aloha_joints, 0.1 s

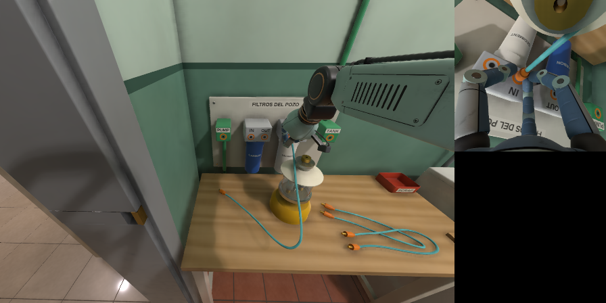R joints -2 -4 87 -1 48 -90, 580 19 254, 58 2 -82, -3 100 0, 15, tips 0 -31 145, 4 3 144, -11 1 147. Torso joints 21. Base. Camera 111 213 523, 82 3 -57, 4 -100 0
[-0.040, -0.074, 1.524, -0.013, 0.831, -1.564, 0.11, 0.000, -0.031, 0.145, 0.004, 0.003, 0.144, -0.011, 0.001, 0.147, 0.021, 0.000, 0.000, 0.000]

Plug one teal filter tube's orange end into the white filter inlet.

[-0.041, -0.056, 1.471, -0.030, 0.954, -1.532, 0.09, 0.000, -0.031, 0.145, 0.003, 0.002, 0.144, -0.008, 0.004, 0.145, 0.021, 0.000, 0.000, 0.000]
